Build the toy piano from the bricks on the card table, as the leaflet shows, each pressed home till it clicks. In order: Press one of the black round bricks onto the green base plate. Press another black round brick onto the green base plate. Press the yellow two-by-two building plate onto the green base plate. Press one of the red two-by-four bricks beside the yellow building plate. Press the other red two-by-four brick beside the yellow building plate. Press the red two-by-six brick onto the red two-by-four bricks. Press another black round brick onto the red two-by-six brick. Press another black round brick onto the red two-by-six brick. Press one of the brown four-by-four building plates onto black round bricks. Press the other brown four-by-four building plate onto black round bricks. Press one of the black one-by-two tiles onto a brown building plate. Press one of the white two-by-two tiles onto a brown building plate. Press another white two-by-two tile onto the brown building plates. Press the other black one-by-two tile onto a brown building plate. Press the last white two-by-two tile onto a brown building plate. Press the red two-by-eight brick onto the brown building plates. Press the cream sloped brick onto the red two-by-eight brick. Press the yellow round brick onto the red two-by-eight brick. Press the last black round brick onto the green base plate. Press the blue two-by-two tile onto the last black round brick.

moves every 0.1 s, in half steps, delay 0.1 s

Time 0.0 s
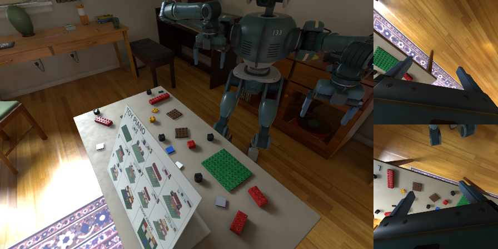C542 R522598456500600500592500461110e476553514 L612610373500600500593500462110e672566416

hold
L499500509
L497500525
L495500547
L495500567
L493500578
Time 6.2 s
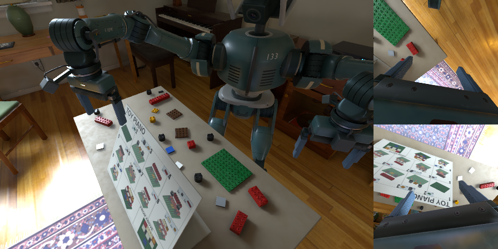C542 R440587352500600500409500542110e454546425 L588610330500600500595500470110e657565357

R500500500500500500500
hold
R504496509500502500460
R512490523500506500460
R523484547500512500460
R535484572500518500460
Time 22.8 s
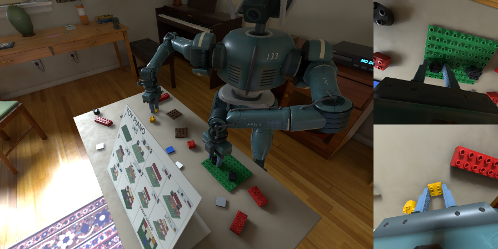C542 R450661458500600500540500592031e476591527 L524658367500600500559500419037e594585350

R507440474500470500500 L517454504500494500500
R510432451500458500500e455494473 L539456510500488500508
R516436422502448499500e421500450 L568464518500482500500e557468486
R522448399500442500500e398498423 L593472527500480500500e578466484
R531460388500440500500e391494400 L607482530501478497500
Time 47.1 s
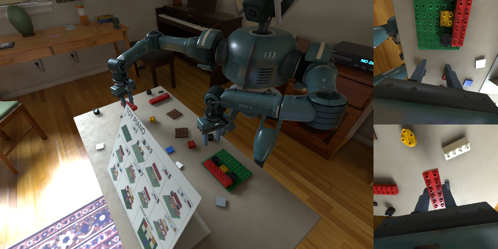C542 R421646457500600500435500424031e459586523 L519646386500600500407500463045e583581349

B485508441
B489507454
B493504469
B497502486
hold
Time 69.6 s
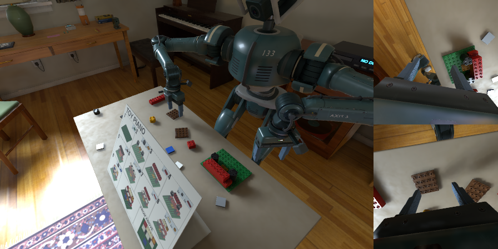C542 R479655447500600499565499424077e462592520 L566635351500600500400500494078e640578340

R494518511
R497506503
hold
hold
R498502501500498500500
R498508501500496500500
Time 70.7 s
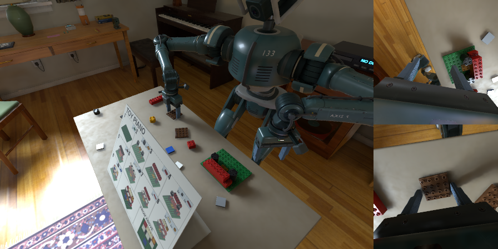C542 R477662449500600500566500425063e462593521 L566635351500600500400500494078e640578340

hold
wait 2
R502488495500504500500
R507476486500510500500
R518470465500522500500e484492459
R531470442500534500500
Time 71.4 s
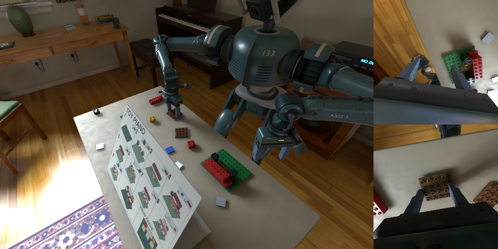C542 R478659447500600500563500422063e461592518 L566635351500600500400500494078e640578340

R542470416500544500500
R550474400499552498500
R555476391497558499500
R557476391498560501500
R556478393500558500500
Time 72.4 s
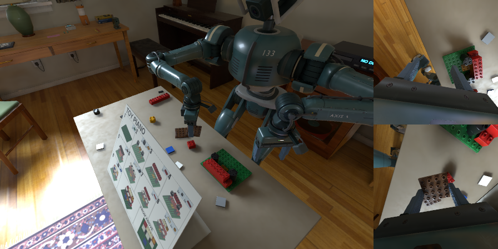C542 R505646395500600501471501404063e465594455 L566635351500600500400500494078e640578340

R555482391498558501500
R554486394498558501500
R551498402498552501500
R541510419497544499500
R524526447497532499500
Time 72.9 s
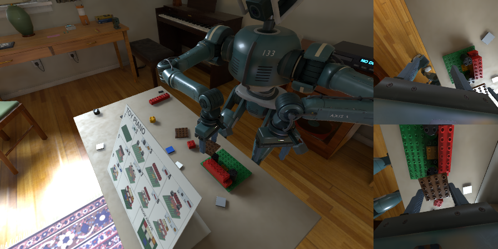C542 R519644369500600501429501430063e483593432 L566635351500600500400500494078e640578340

R510534472498522501500
R503526490498512501500
hold
hold
hold
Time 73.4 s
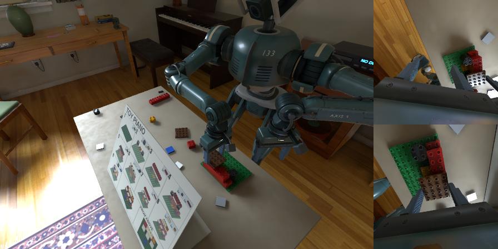C542 R522649363500600500420500441063e486595429 L566635351500600500400500494078e640578340

R499502498
R499504498500498500500
R500506500
R500508500
R500510500
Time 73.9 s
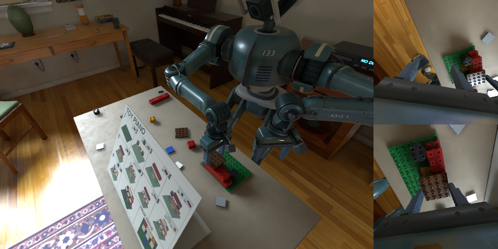C542 R522650363500600500420500440063e486596429 L566635351500600500400500494078e640578340

R500510500
R500512500
R500518500
R500522500
R500526500
R500532500
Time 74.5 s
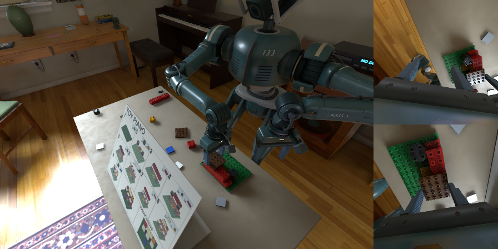C542 R522651363500600499420499440063e486596429 L566635351500600500400500494078e640578340

R500534500
hold
R500530500
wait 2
R500516500
R500504500502500499510
R500500500502500499506
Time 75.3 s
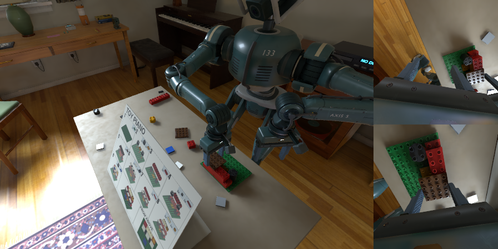C542 R522652363500600500420500440067e486597429 L566635351500600500400500494078e640578340

hold
hold
R498496501
R499482503500504500500
R497468508500510500500 L499502503
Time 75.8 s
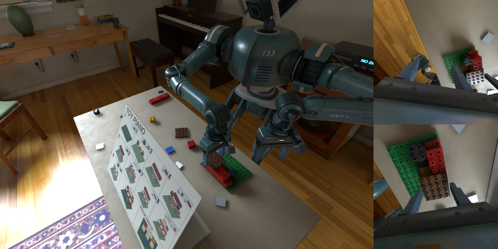C542 R522650363500600500420500441069e486596429 L566635351500600500400500494078e640578340

R489462526500524500500 L486504512
R476464548500540500477 L466506527
R460476578500554500500 L441510545
R451488597500564500500 L423516561
R447500610500570500500 L410518571e385492493
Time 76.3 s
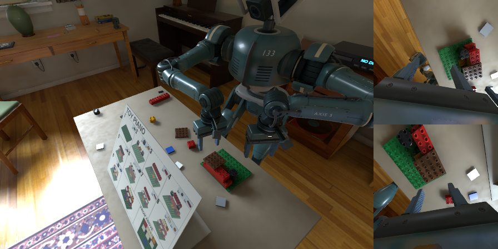C542 R514642378500600499403500475051e473594441 L555637359500600500400500494078e626578337

R446506612502574499500 L401518576
R448508612502572499500 L402518578
R447508610502572499500e452502610 L402520578
R446510612502572499500 L400518579
R447510614502574499500 L400518579
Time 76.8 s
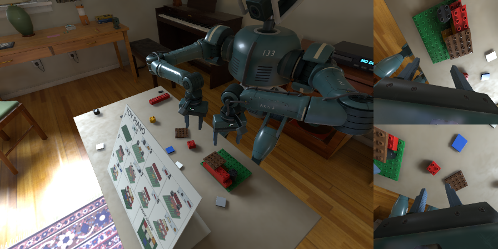C542 R501644407500600499408501539046e459595470 L529642379501600500400501494078e593578342

R447510614502574499500 L400520579e384510555
R446510612502574499500 L400520577e394510562
R445510615502574499500 L400520577e399516571
R447508614503572501500 L401524576e405522579
R448508612502570499500 L410532571e418524580
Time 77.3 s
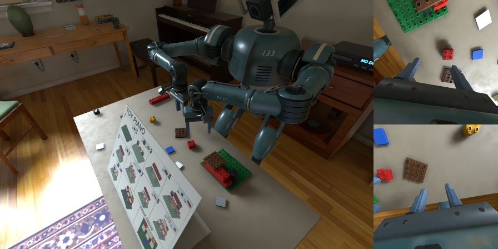C542 R487646437500600500451500587046e457594506 L503647400501600500400501494078e564582359

R446508612500572500500 L420542563
R448508612500572500500 L445546540
R448508612500572500500 L471544518
R447508610502572499500 L488528503499500503500
R446508612502572499500
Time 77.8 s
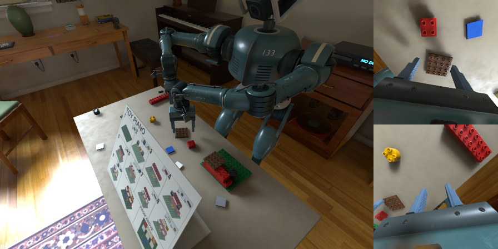C542 R473648466500600499515501599046e474585541 L490657410501600500400501494078e554589372

R446508612502572499500e587466581 L499502498
R448508612500570500500e589472570
R450510611501570502500e583476557
R448514612501572502500e573476542
R452524599500568500500e552482527
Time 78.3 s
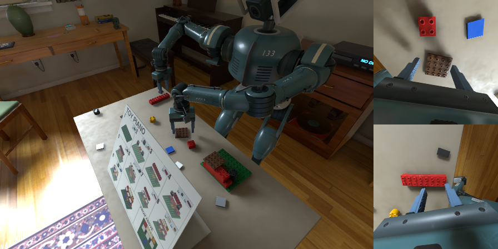C542 R459651495500600499572501569046e496577558 L490658409500600500400500494078e554590372

R459532586502560499500e532488515
R474538558502544499500e513494506
R486540529500528500500
R494526511501514502500
hold
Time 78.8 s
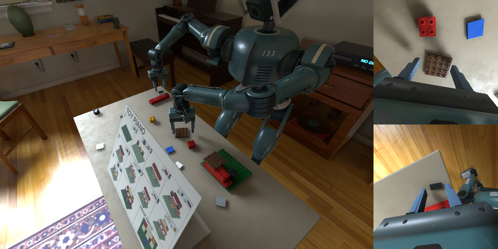C542 R453659508500600500592500540046e499576559 L490658409500600500400500494078e554590372

hold
R501500497500500500500
hold
R500500500
hold
L495502504
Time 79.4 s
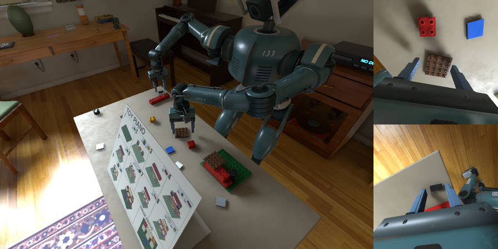C542 R453659508500600500592500539046e499576559 L490658409500600500400500494078e554590372

L490504508500498500500
L489504511500496500500
L491504510
L493504505
L496506501
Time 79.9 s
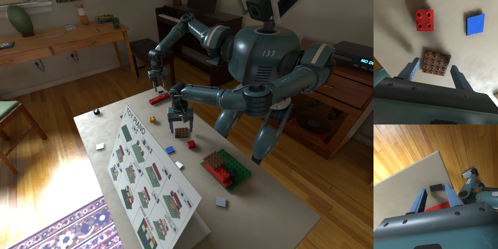C542 R453659508500600500592500539046e499576559 L488659411500600500400500492078e552591375

L500514500
L500518500500500500472
L500514500
L500506500
L500502500
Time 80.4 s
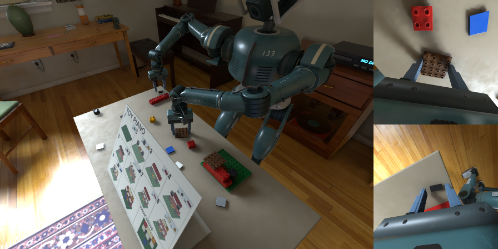C542 R453659508500600500592500539046e499576559 L488662411500600500400500492063e552592375

hold
hold
L500484500500498500500e501486497
L504464494500494500500e506470489
L515446479500490500500
L528438458500484500500
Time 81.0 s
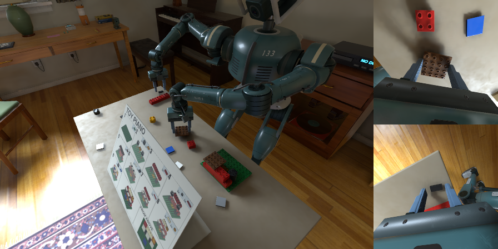C542 R453659508500600500592500539046e499575559 L489655410500600500401500489063e553588373

L545442435500480500500
L558454418502480499500
L566468407501478497500e574478423
Re503506501 L567478404501478497500e577478430
L567484404499478498500
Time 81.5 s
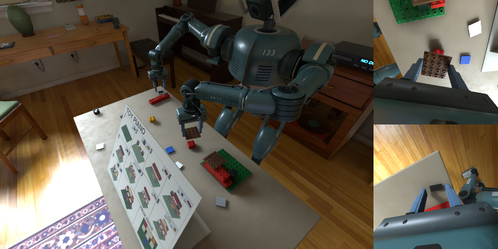C542 R453659508500600500592500539046e499575559 L504644389500600500405500470063e570580354

L569486403499478498500
L565484405500478500500
L565486405500478500500e589488458
L567490404499478498500
L568494406499478498500
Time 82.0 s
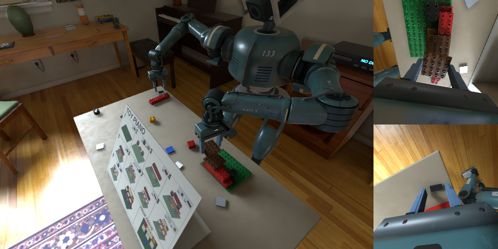C542 R453659508500600500592500539046e500576560 L522640364500600500413500452063e593578342

L561504415499480498500
L549516429500484500500
L530528456500488500500
L516532476500492500500e516508496
L505524491
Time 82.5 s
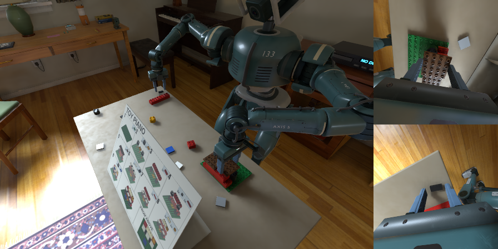C542 R453659508500600500592500539046e500576560 L533645348500600500420500440063e606581338

hold
hold
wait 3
L500502500500498500500
L498506501500496500500
L498514501
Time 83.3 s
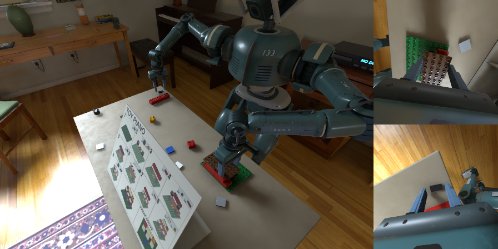C542 R453659508500600500592500539046e499575559 L533646348500600500421500439063e606581338

L497520499
L499520498
L500516500
L501518502
L503522501
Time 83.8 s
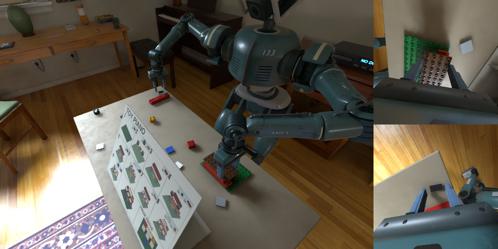C542 R453659508500600500592500539046e499575559 L532649348500600500421500439063e605583338

L503528501
L503532501
L503532501
hold
hold
L503514501
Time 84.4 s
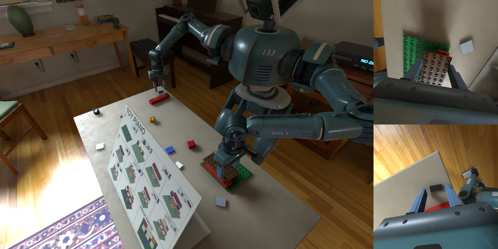C542 R453659508500600500592500539046e499575559 L532650348499600499421499439063e606583338

L503504501501500497510
L503500501501500497506
hold
hold
L498498501
L500488500
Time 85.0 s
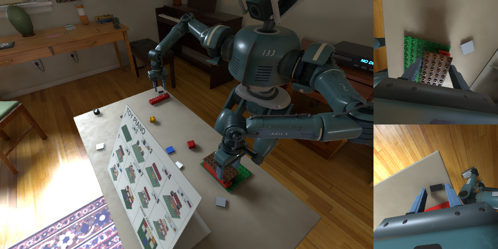C542 R453659508500600500592500539046e499576559 L533650348500600500421500439069e605583338

L499476498
L499478498
L497490499500500500470
L499500498
L500504500
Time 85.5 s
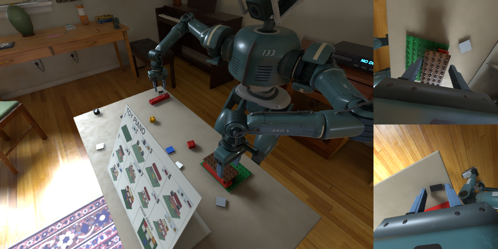C542 R453659508500600500592500539046e499575559 L532647348500600500421500439060e605582338

R501504497500502500500 L500510500
R503510497 L500514500
R502512499500502500500 L500518500
R500512500500502500472 L500518500
R499510498 L501526502
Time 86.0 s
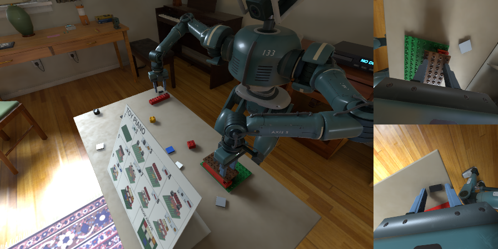C542 R453661508500600500592500538046e498576559 L532648348500600500421500439038e606583338

L501532502
R499502498
hold
hold
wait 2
L501518502e498496501
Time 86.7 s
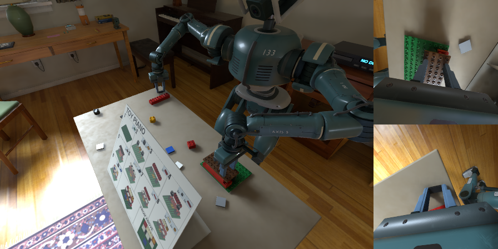C542 R453662508500600500593500538031e498576559 L532648348500600499421500439038e605583338

R499498498500498500500 L503502501e498492501
R499482498500492500500 L506490500
R503462492500484500500 L514478498
R515444472500470500500 L535472497
R527440450500454500500 L558474494
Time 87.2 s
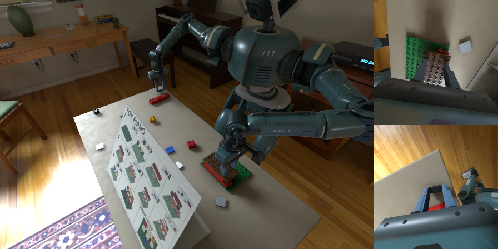C542 R454657506500600500589500545031e500575560 L534645348500600500421500439039e609580338

R540450423502442499500e474512489 L583480492
R550466404502438499500e453520480 L598482491
R554480392499434498500e430526461 L606488490
R557488391499434498500e421526450 L606494490
R556492389500434500500 L598504491e599506521
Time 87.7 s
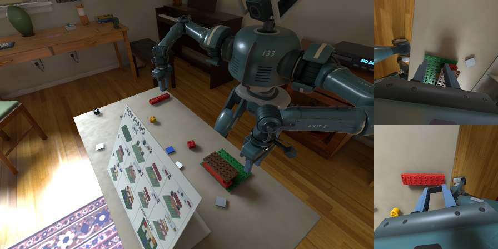C542 R465646484500600500553500585031e487580552 L558641345500600500421500439039e635580339

R559496390500434500500 L583516492
R556494389500434500500 L556524495
R556496389499434498500 L532532498
R556494387499434498500e422544370 L512522497
R556492387500432500500e432532359
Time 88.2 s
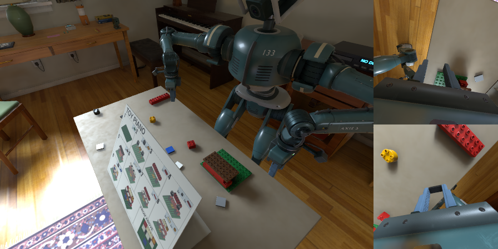C542 R480645455500600500496500600031e464591525 L573646344500600500421500439039e648582342

R557492391500434500500
R559494390500434500500
R557494391497434499500
R557494391497434499500
R557494391500434500500
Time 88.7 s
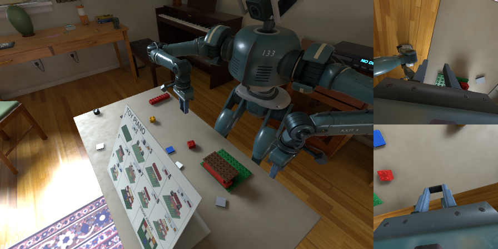C542 R495643426500600500440500580031e456596486 L573646344500600500421500439039e648582342

R558494388500434500500
R558492388498434501500e533492373
R557492391497434499500e539488387
R555494391497434499500
R558494388499432498500
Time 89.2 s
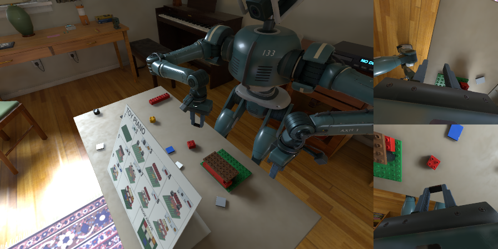C542 R510641398500600501405500531031e465595453 L573646344500600500421500439039e647582342

R558492388500434500500
R556494389497434499500
R556496389497434499500
R555502391497434499500
R552512399497438499500
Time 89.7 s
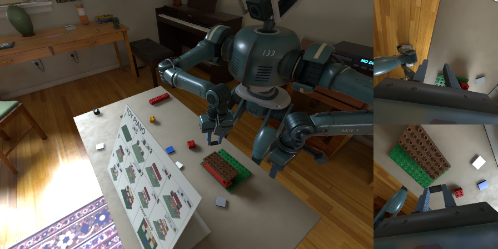C542 R525640369500600501404500472031e486591428 L573646344501600500421500439039e647582342

R541522414497446499500
R527532444498460501500
R512536471498474501500
R502526488
hold
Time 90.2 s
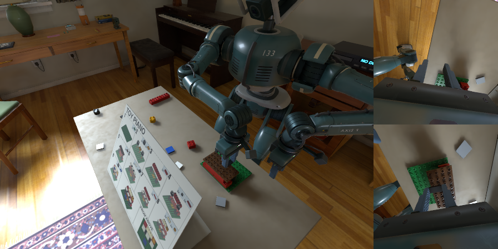C542 R534647354499600500421500438031e500593420 L573646344500600500421500439039e648582342

hold
hold
R500502500
R500504500499502498500
R500506500
R500508500
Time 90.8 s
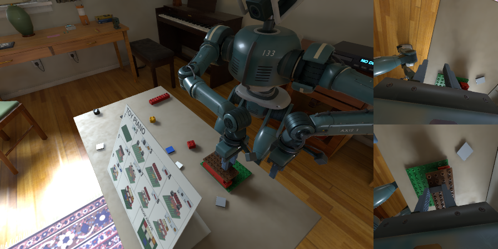C542 R534648353500600500421500439031e500593421 L573646344500600500421500439039e648582342

R500510500
R500512500
R500516500
R500518500
hold
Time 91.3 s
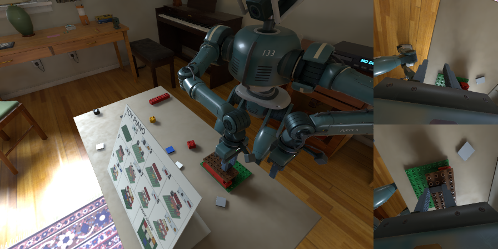C542 R534649353500600500421500439031e500594421 L573646344500600500421500439039e648582342

hold
R500508500
R500502500501500502510
R500502500501500502506
R500500500
hold
